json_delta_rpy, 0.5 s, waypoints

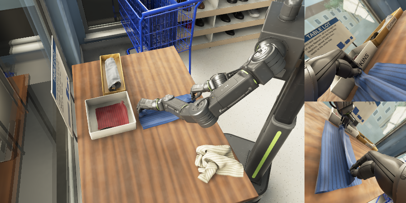R 368 91 851, 17 2 -98, 98 12 18, 0, tips 14 39 103, 19 43 106, 3 36 104, -10 38 103, -23 40 92. L 608 287 853, 46 6 -89, -88 -12 -46, 0, tips 16 -33 106, 19 -44 106, 4 -38 104, -11 -38 102, -24 -40 92. Base. Camera 124 1065 1906, 31 -60 -74, -90 -43 -3

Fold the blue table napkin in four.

{"right": {"position": {"x": 11.4, "y": -14.5, "z": -30.0}, "rotation": {"roll": 0.4, "pitch": 0.1, "yaw": -1.8}, "thumb": {"thumb_x": 1.2, "thumb_y": 16.9, "thumb_z": -8.4}, "index": {"index_x": -3.5, "index_y": -16.9, "index_z": -7.3}, "middle": {"middle_x": 1.0, "middle_y": -3.7, "middle_z": -2.7}, "ring": {"ring_x": 0.0, "ring_y": 0.7, "ring_z": 0.0}, "little": {"little_x": 0.1, "little_y": 0.0, "little_z": 0.0}}, "left": {"position": {"x": 10.5, "y": -12.7, "z": -30.0}, "rotation": {"roll": 0.1, "pitch": 0.0, "yaw": -0.1}, "thumb": {"thumb_x": -0.6, "thumb_y": -25.0, "thumb_z": -11.4}, "index": {"index_x": -2.9, "index_y": 16.1, "index_z": -7.3}, "middle": {"middle_x": -0.2, "middle_y": 3.9, "middle_z": -2.3}, "ring": {"ring_x": 0.0, "ring_y": 0.1, "ring_z": 0.0}, "little": {"little_x": 0.1, "little_y": 0.0, "little_z": 0.0}}, "base": {"forward": -0.1, "left": -0.1, "turn_left": 0.0}}
